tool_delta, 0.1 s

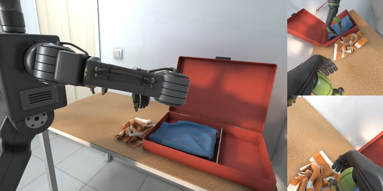R -18 352 825, 1 100 2, 29 -2 96, 27, tips 15 26 124, 21 68 125, 4 68 125, -13 69 121, -27 70 109. L -264 324 970, 3 100 -1, -98 4 18, 47, tips 15 -16 124, 21 -78 125, 4 -78 126, -13 -78 121, -27 -80 109. Base. Camera 501, 1 33 95, 100 -4 0

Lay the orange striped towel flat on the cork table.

R512473503499500512503t500498500i500502500m500502500r500502500l500502500 L477465512502500504494t500497500i500502500m500501500r500500500l500500500 B500500500
